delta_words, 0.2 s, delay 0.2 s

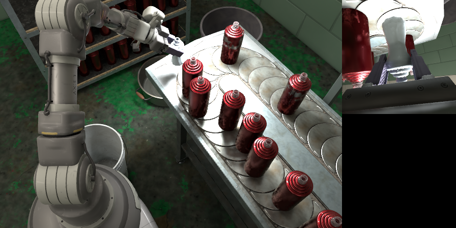R 11 813 816, 76 64 15, -19 -1 98, 48. Camera 1717, -2 84 54, 100 2 0

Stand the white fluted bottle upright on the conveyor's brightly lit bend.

R right 87 down 45 away 18 tipaway 0 close 10
